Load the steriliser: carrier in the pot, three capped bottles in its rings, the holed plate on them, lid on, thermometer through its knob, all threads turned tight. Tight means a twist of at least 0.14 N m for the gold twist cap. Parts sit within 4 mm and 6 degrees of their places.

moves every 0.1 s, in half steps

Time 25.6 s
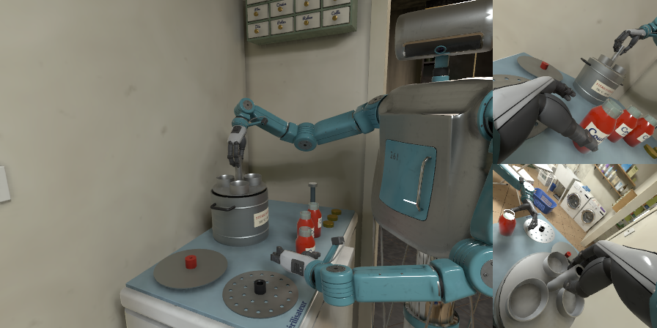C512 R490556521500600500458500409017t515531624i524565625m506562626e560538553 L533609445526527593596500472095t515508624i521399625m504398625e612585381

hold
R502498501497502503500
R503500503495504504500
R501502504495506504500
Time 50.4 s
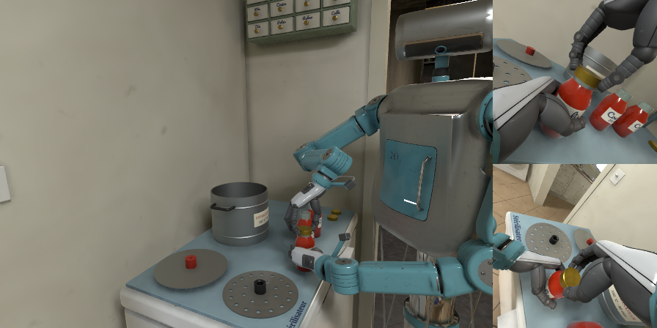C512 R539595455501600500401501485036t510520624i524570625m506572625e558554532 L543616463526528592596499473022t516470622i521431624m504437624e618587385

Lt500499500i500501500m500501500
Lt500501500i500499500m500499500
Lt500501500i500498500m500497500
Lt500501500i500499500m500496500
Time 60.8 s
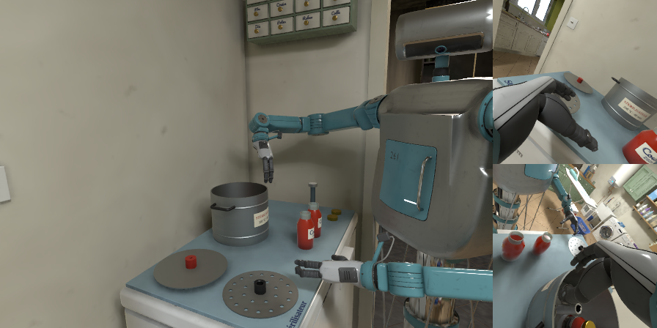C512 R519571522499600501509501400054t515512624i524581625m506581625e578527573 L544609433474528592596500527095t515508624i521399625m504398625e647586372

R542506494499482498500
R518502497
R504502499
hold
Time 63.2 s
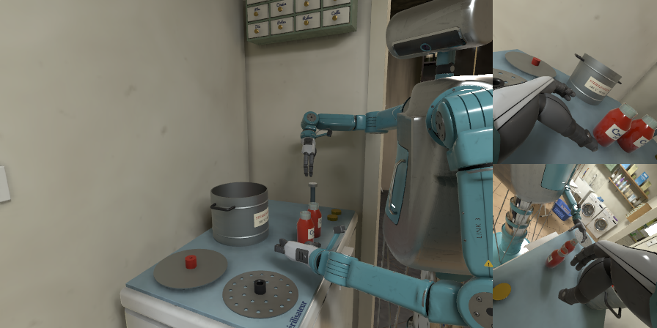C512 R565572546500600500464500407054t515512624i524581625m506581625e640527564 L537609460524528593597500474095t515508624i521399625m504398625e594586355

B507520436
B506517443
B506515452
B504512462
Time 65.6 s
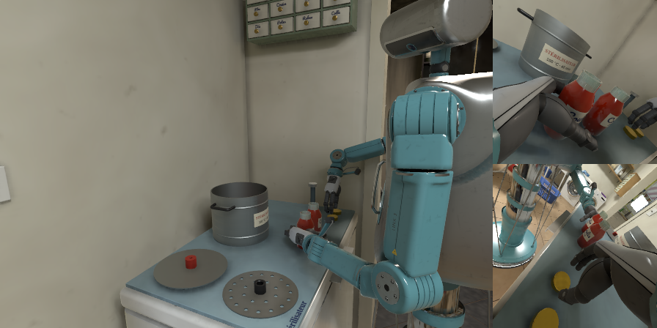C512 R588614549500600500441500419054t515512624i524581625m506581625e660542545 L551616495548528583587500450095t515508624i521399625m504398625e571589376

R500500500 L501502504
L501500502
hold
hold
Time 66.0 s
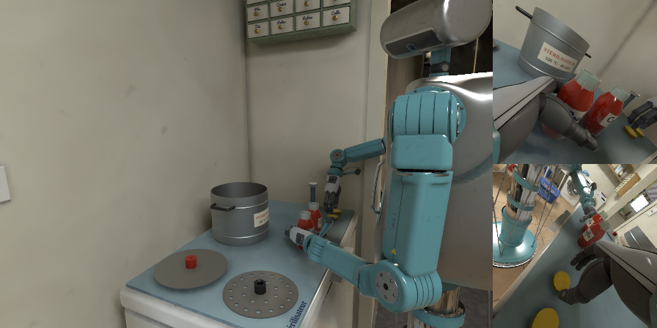C512 R588614549500600500441500419054t515512624i524581625m506581625e660542545 L551616495548528583587500450095t515508624i521399625m504398625e571589377

hold
hold
hold
R502500499 L502500501
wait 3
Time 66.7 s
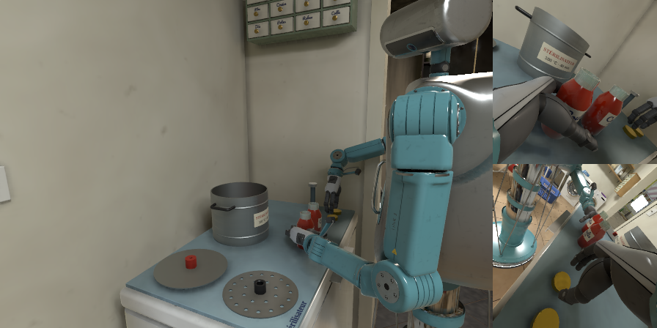C512 R588614549500600500441500419054t515512624i524581625m506581625e661542545 L551616495548528583587500450095t515508624i521399625m504398625e572589377

R501518502 Lt500495500i500506500m500506500
R499536502
R498542501 Li500506500
R500536500 Lt500496500i500506500m500506500
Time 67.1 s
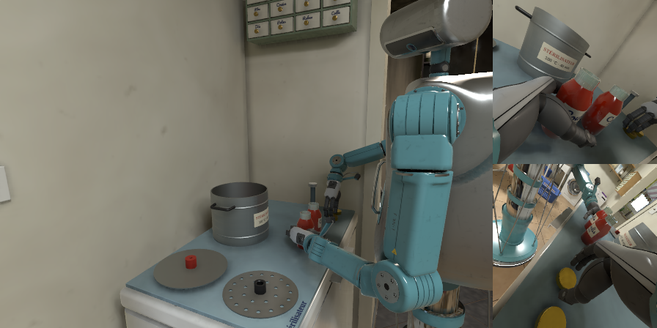C512 R588621549500600500441500419054t515512624i524581625m506581625e659545544 L551616495548528583587500450084t515503624i521405625m504404625e572589377

R500522500 Lt500495500i500506500m500505500
R500508500 Lt500495500i500506500m500505500
Lt500495500i500506500m500505500
Lt500495500i500506500m500505500
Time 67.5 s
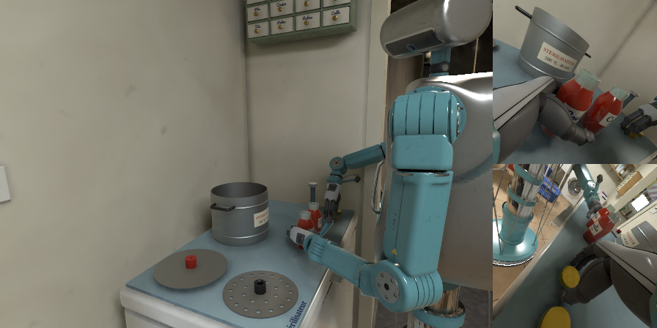C512 R588623549500600500441500419054t515512624i524581625m506581625e658546544 L551616495548528583587500450071t515497624i521413625m504411625e572589377

Lt500495500i500506500m500505500
Rt500503500i500497500m500497500 Lt500495500i500506500m500505500
Rt500505500i500495500m500495500 Lt500496500i500505500m500505500
Rm500495500 Lt500496500i500505500m500505500
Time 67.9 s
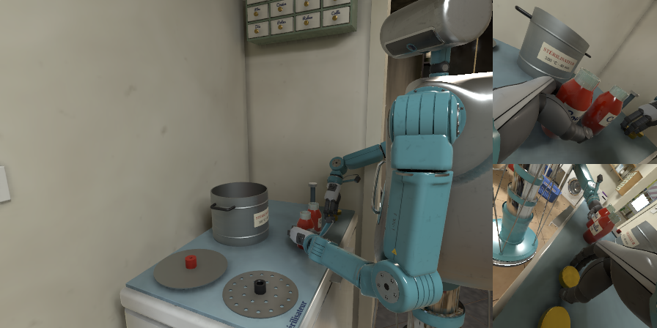C512 R588623549500600500441500419048t515515624i524578625m506578625e658546544 L551616495548528583587500450059t515492624i521420625m504417625e572589377

Rt500504500i500495500m500495500 Lt500496500i500505500m500505500
Rt500504500i500495500m500495500 Lt500495500i500505500m500505500
Rt500504500i500495500m500495500 Lt500495500i501505500m500505500
Rt500504500i500495500m500495500 Lt500496500i501505500m500505500
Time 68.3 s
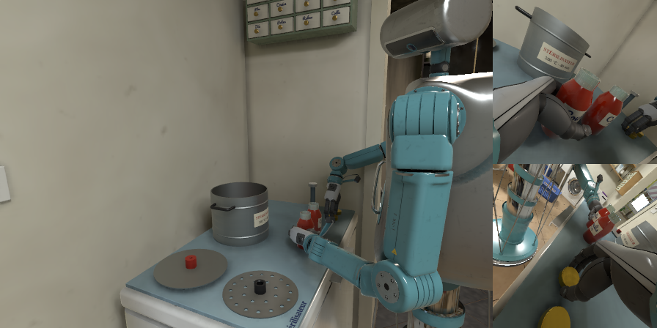C512 R588623549500600500441500419040t515518625i524573626m506573625e658546544 L551616495548528583587500450048t515487624i521426625m505423625e572589377

Rt500504499i500498499m500498499 Lt500496500i500504500m500505500
Rt501515497i499494499m500495498 Lt500496500i500499500m500505500
Rt502524494i499490498m500491497 Lt500495500m500505500
R500496500500498500500t502526493i499488497m500489496 Lt500495500m500504500
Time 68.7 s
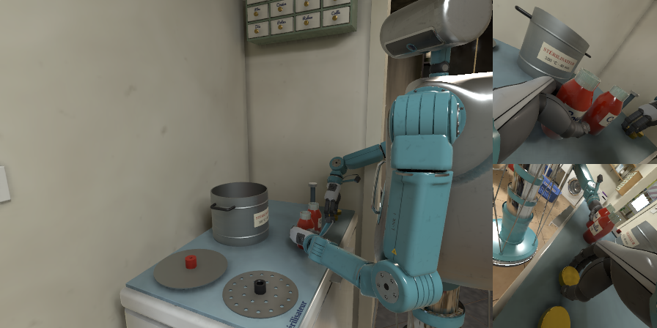C512 R588623549500600500441500419037t516520624i524573625m506572625e658546544 L551616495548528583587500450040t515482624i521426625m505429625e572589377

R500474500500492500500t502526493i499486497m500487496 Lt500495500m500504500
R500448500500484500500e502472512 Lt500495500m500504500
R500416500500474500500 Lt500495500m499504500
R500390500500466500500 Lt499500500m499504500
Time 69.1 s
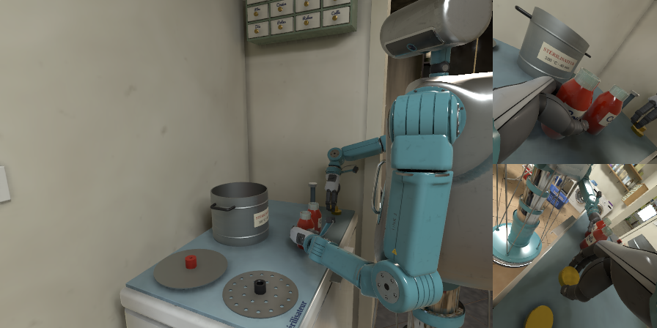C512 R588609549499600500453500412037t516520624i524572625m507572625e658541546 L551616495548528583587500450033t516477625i521426625m504433625e572589377

R499376498500460500500 Lm500505500
R493376492499456498500 Lt500494499i500503500m500501500
R478390469499446498500 Lt502481496i499510498m500504498
R460410443499434498500 Lt503471491i499517496m500507496
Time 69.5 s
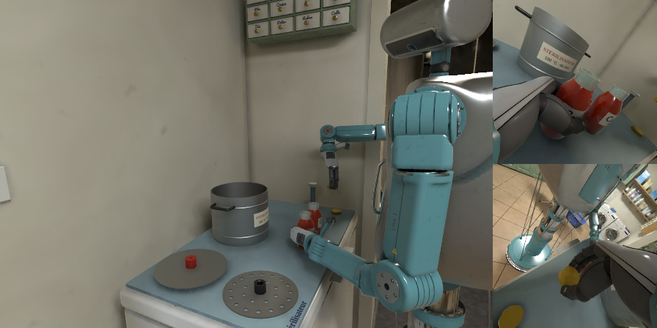C512 R585585545499600501487501401037t516520624i524572625m507572625e653535549 L551616495548528583587500450026t516473624i521429625m504435625e572589377

R442448417499426498500e402500502 Lt503472490i499517495m501509496
R431480402499426498500 Lt502476492i500514497
R427498395500428500500 Lm500509496
R428502392498430501500e373492473
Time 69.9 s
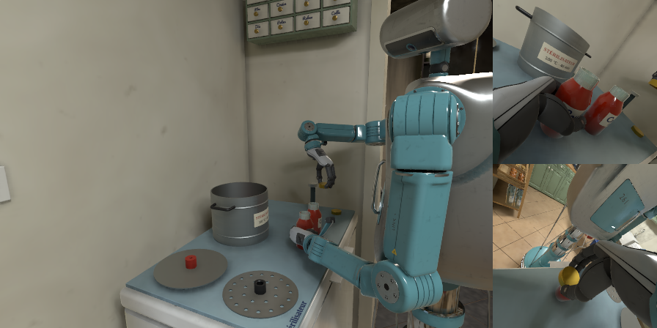C512 R571581524500600500539501408037t516520624i524572625m507572625e630537547 L551616495548528583587500450022t515470622i521432623m504436624e572589377

R428502392498430499500e371468466
R429500394500430500500e367454454
R429502394500430500500e370456436
R432504399500434500500e374450421
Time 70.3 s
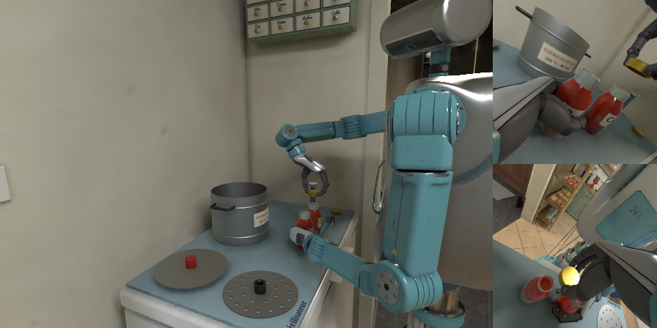C512 R556581502501600500580500439037t516520624i524572625m507572625e603529537 L551616495548528583587500450022t515470622i521432623m504436624e572589377

R441510413498444501500e399462420
R455516434499456502500e426486428
R473526458501472502500
R485530479501486502500 L502502501500500500500
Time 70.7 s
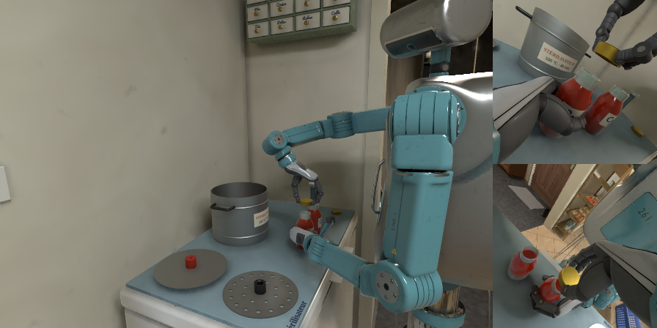C512 R548585490500600500593500464037t516520624i524572625m507572625e586525523 L551616495548528583587500450022t515470622i521432623m504436624e572589377

R494528493500494500500
R498518499
R500510500
hold
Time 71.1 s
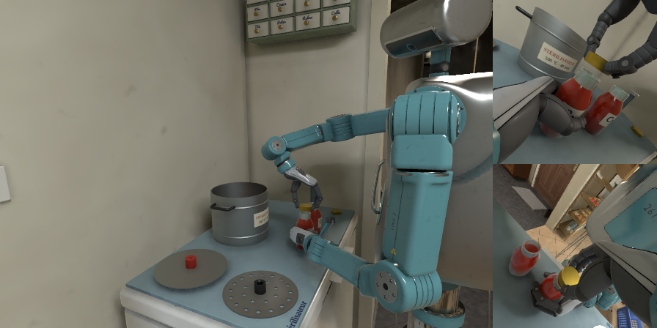C512 R547589489500600500594500465037t516520624i524572625m507572625e585527520 L551616495548528583587500450022t515470622i521432623m504436624e571589376

R500502500
hold
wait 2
R498508501
R496516499
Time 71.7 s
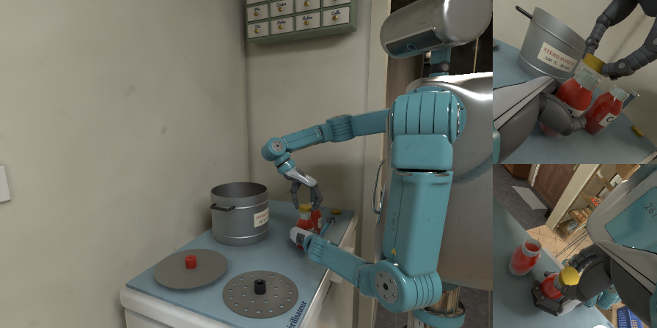C512 R547590489500600500594500465037t516520624i524572625m507572625e585527520 L551616495548528583587500450022t515470622i521432623m504436624e571589376

R496518499
R498516501
R501514502
R500514500500504500500
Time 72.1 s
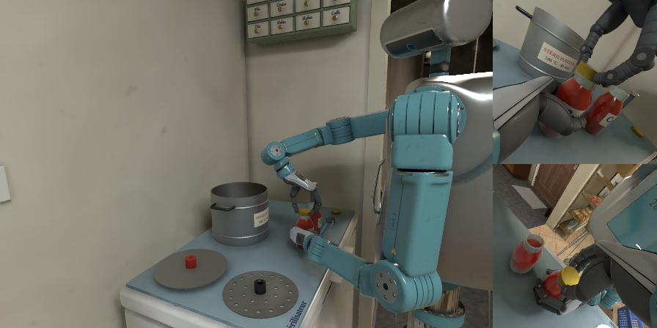C512 R546593489500600500594500465036t515520624i524572625m507572625e584529519 L551616495548528583587500450022t515470622i521432623m504436624e571589376

R500510500500524500500
R500504500500546500500
R501504502499566502500e533506542
R501504502499580502500t504526493
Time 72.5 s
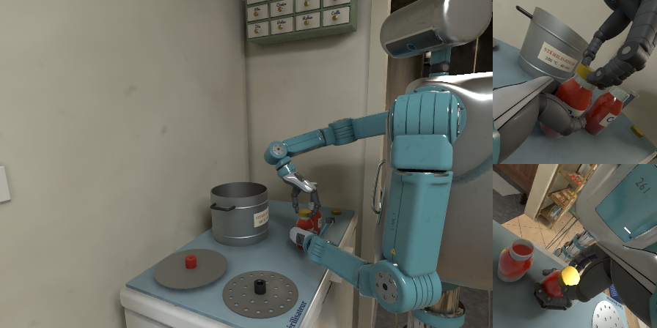C512 R546594489499600500575500434036t515521624i524572625m507572625e588531523 L551616495548528583587500450021t515470622i521432623m504436624e571589376

R501504502500592500500
R500504500499600498500e568510561
R500504500498606501500
R501504502498608501500
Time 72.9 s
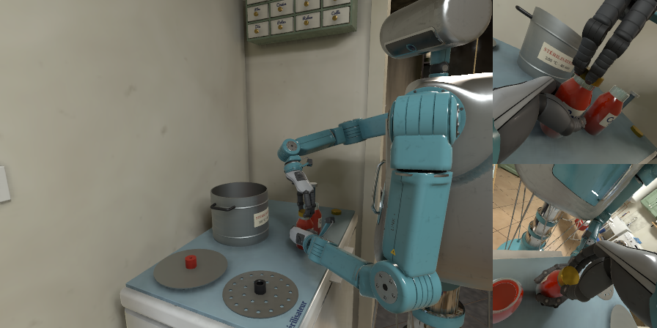C512 R546594489500600500513500401036t516520624i524572625m507571625e602532536 L551616495548528583587500450021t515470622i521432623m504436624e571589376

R501504502498606501500e580494551
R500504500498604501500
R502504499498596501500
R502504499498588501500 Lt503479493m501509496
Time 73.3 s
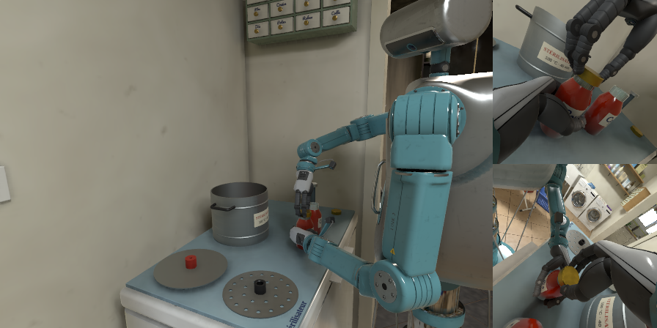C512 R546594490500600500445500416036t516520624i524572625m507571625e616530545 L551616495548527583586500450021t515470622i521432623m504436624e571589376

R501504498498582499500e538504514
R501504496498582499500e538548501
R501504496500586500500e534578488
R499504498500594500500
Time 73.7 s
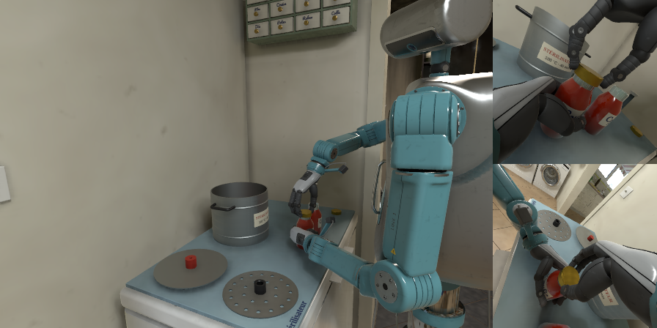C512 R546594489500600500408500462036t516520624i524572625m507571625e624537545 L551616495548528583587500450021t516470622i521432623m505436624e571589376

R498504499499600502500
R498504499499598502500
R498504499501590502500
R498502499501576502500
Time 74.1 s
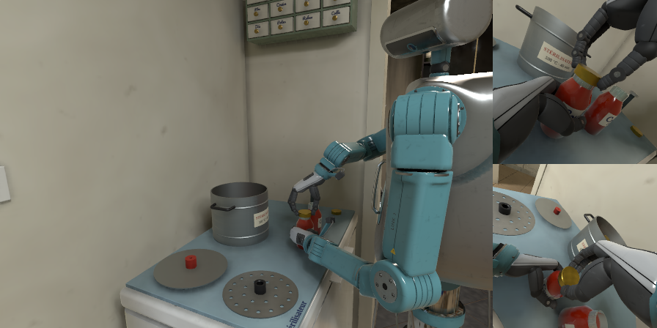C512 R546594490499600500404500527036t515520624i524572625m507571625e621549539 L551616495548527583587500450021t516470622i521432623m505436624e571589376

R498502499500562500500
R499502498500538500500
hold
hold
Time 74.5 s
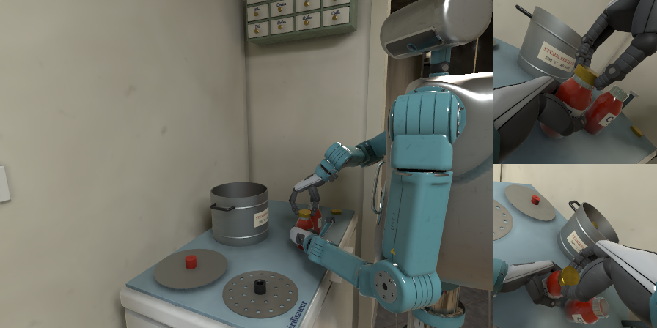C512 R546594490499600500412499547036t515520624i524572625m507571625e616554534 L551616495548528583586500450021t516470622i521432623m505436624e571589376

R498502499t503522495i498489498m499491498
Rt501508499i499496499m500497499
Rt500499500i500501500m500501500
hold
Rt501499500i501502500m500502500
Rt501499500i500503500m500503500
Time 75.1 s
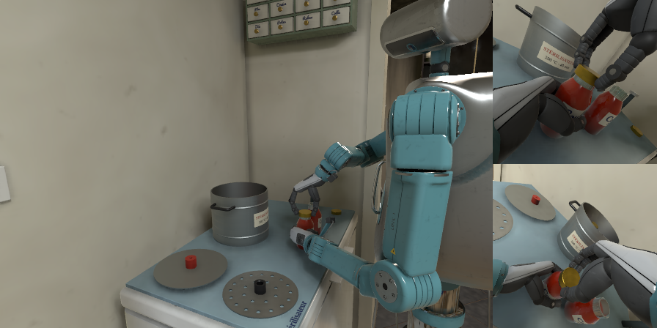C512 R546594489499600500412500547041t514516624i524573625m506572625e616554533 L551616495548528583587500450021t516470622i521432623m505437624e571589376

Rt501497500i500506500m500506500
Rt501496500
Rt501497500m500504500
Rt500499500
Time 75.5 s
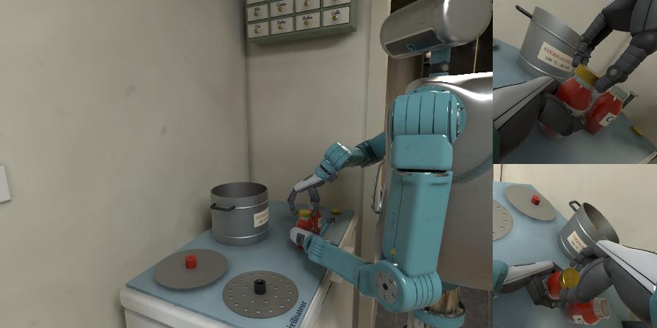C512 R546594489499600500412499547050t515513624i524578625m506578625e616554533 L551616495548528583587500450021t516470622i521432623m505437624e571589376

R500500500500498500500t500501500i500501500
R500500500500480500500
R500500500500456500500e526474530
R500500500500436500500
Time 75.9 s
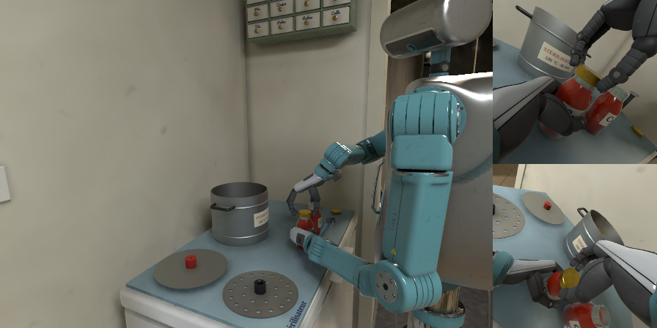C512 R546594489499600500404499528050t515514624i524579625m506579625e619552536 L551616495548528583587500450021t516470622i521432623m505437624e571589376

R502502499500422500500
R500500500500410500500
R500500500500400500500
R500500500498402501500e498430528
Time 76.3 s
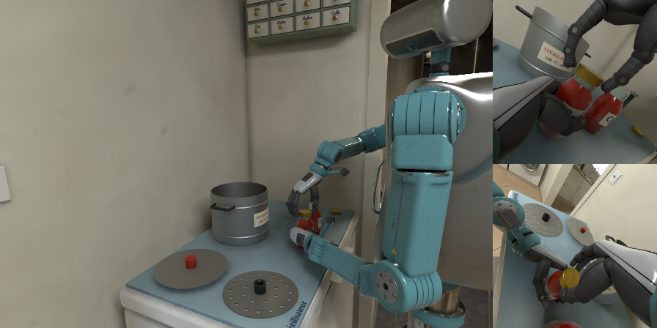C512 R546595489500600500407500463050t515514624i524579625m506579625e625542544 L551616495548528583587500450021t516470622i521432623m505437624e571589376

R501500502498412501500
R499498502500416500500
R498498501500414500500 Lt502479494m500510495
R499498498500412500500
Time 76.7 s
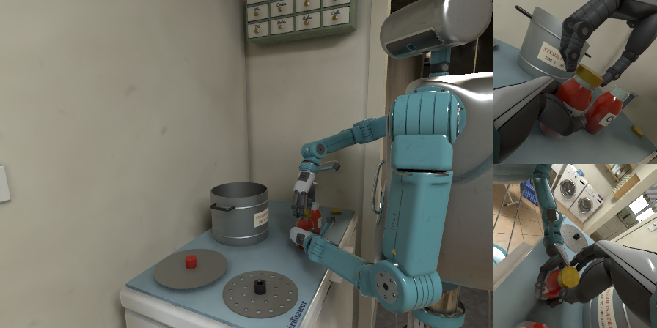C512 R546595489500600500446500416050t515514624i524579625m506579625e619533545 L551616495548528583587500450021t516470622i521432623m504437624e571589376

R501500498500406500500
R501500498500398500500
R499500498500394500500
R499500498500394500500
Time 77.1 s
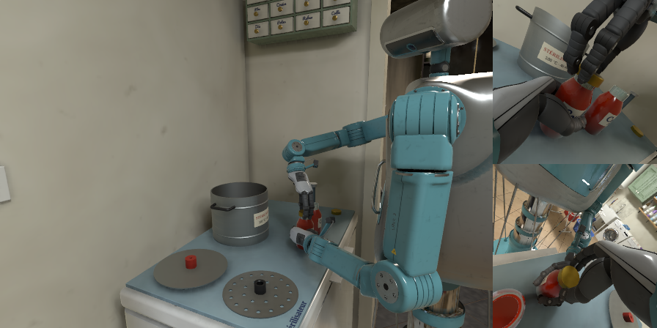C512 R546595489500600500515500401050t515514624i524579625m506579625e606535538 L551616495548528583587500450021t516471622i521432623m504437623e571589376

R502500499500394500500e418488441
R502498499502396499500e421476438
R501500502502404499500
R501500502502412499500e446482445
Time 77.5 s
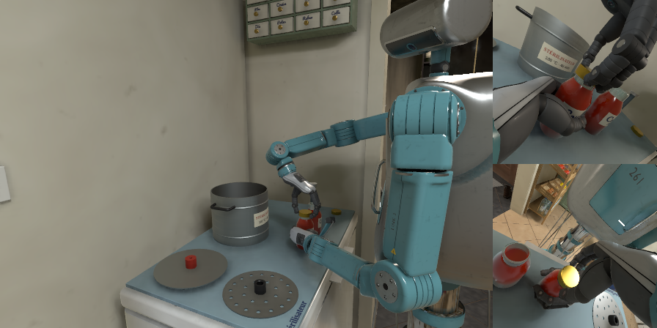C512 R546595489500600499577499436050t515514624i524579625m506579625e591533525 L551616495548528583587500450021t516471622i521432623m504437623e571589376

R501500502502428501500 L501500502
R501500502502444501500
R501500502502468499500
hold
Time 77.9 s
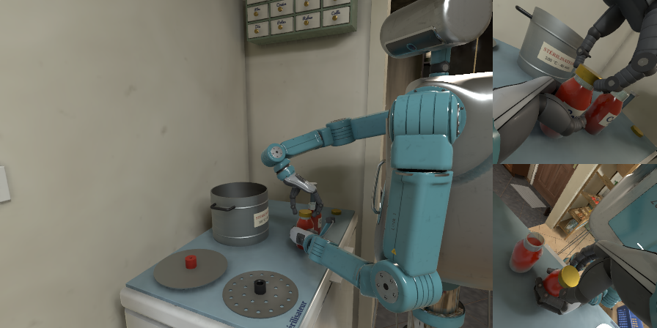C512 R546594489500600500594500465050t515514624i524579625m506579625e585531519 L551616495548528583587500450021t516471622i521432623m504437623e571589377

R500500500500498500500
R500502500
hold
hold
Rt500505500i500495500m500496500
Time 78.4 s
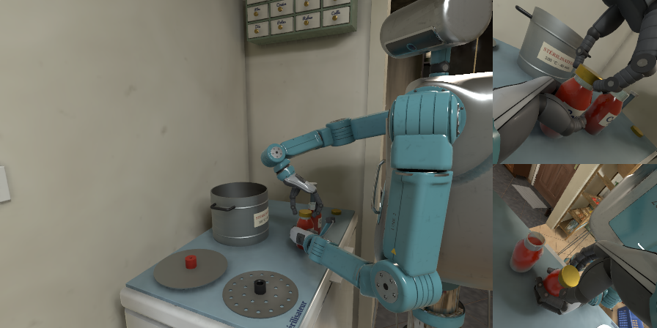C512 R546595489500600500594500465050t515514624i524579625m506579625e585531518 L551616495548528583587500450021t516471622i521432623m504437623e571589377

hold
Rt500505500i500495500m500496500
Rt500504500i500499500m500496500
Rt500504500i500501500m500496500
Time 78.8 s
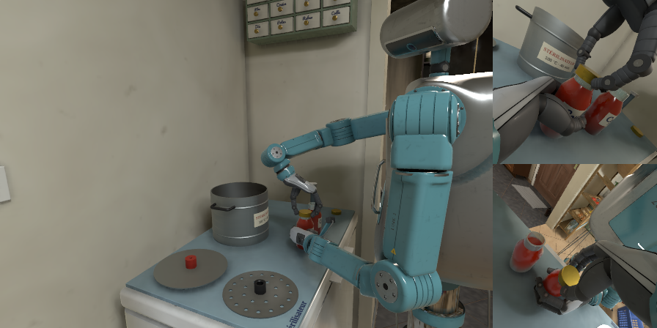C512 R546595489500600500594500465040t515519624i524575625m506574625e585531518 L551616495548528583587500450021t516471622i521432623m504437623e571589377

Rt500499500m500496500
Rt500503499i499498500m500499500
Rt501514497i499492499m500495498
Rt502524494i499488498m500491497
Rt502526493i499487497m500489496
R500500500500512500500i498486497m500488496
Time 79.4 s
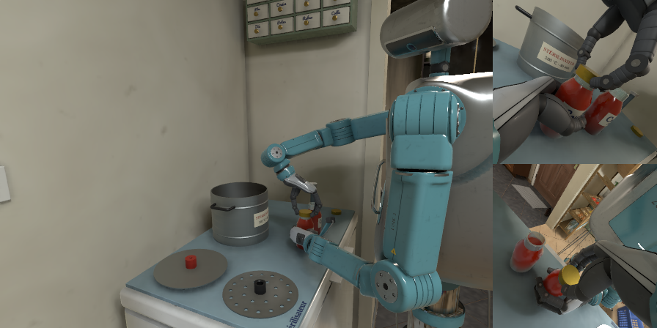C512 R546595489500600500594500465036t515522624i524574625m506572625e585531518 L551616495548528583587500450021t515471622i521432623m504437623e571589377

R500500500500532500500
R500500500500554500500t502525493
R500500500501568502500e533504542
R500500500500580500500
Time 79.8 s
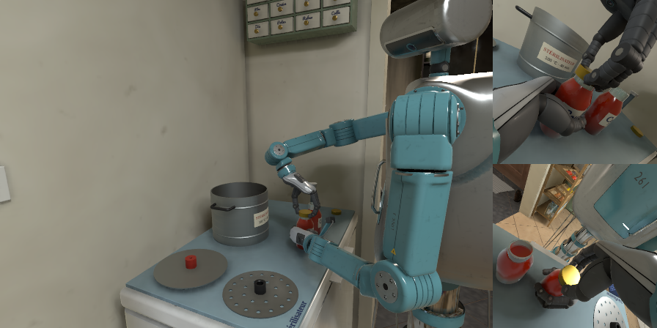C512 R546595489500600501572501430036t515522624i524574625m506572625e589532524 L551616495548528583587500450021t515471622i521432623m504437623e571589377

R499500498500590500500
R499500498498596501500e570508560
R500500500498598501500
R500500500498598501500
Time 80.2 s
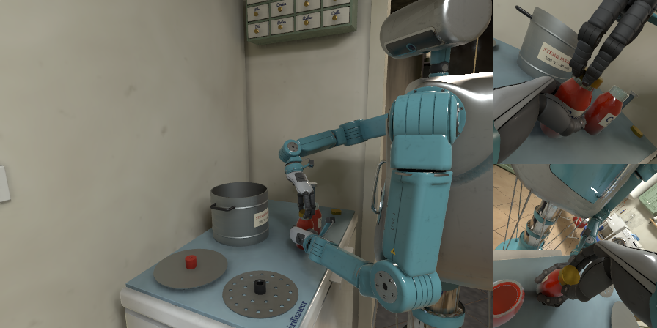C512 R546595489500600501511501401036t515521624i524574625m507572624e603534536 L551616495548528583587500450021t515471622i521432623m504437623e571589376

R498500499500598500500e574494547
R498500499500596500500
R498500499499592502500
R499500498499588502500
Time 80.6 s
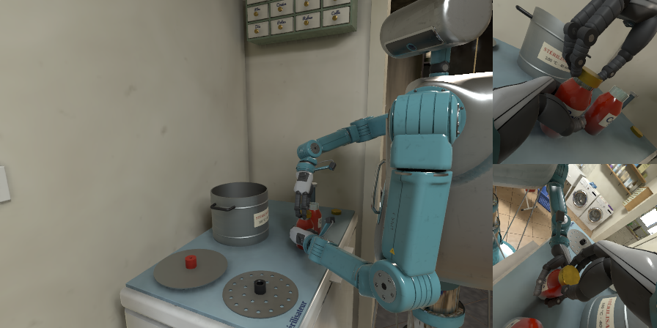C512 R546595489500600501446501416036t515521624i524573625m507572624e616532544 L551616495548527583587500450021t515471622i521432623m504437623e570589376

R499500498498584501500e539508513
R499500496498582501500e537550499
R498500499498588501500e532570488
R498500501500596500500t505526493
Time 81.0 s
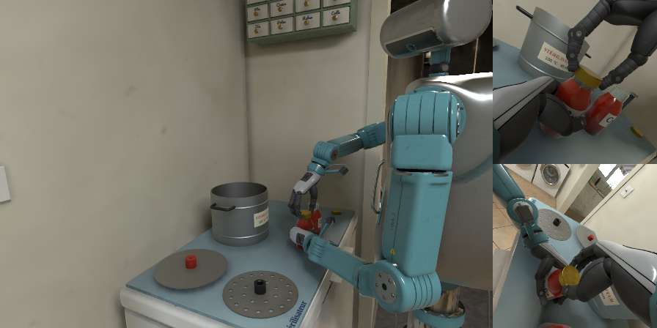C512 R546595489500600500407500462036t514521624i524573625m507572624e624539545 L551616495548527583587500450021t515471622i521432623m504437623e571589376

R496500501500596500500
R496500499501590502500
R496500501501578502500
R496500501501568502500
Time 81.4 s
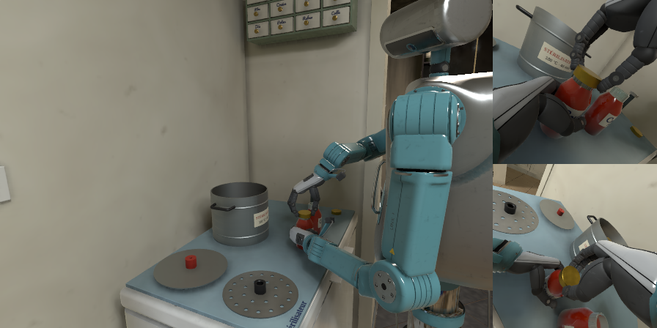C512 R546595489500600500402500521036t512521624i524572625m507572624e622549539 L551616495548527583586500450021t515471622i521432623m504437623e570589376

R496498501500556500500
R498498501502546499500t509527493i499489498e467518472
R499498502502530499500 Lt504479494
R499498502502516499500t512527493
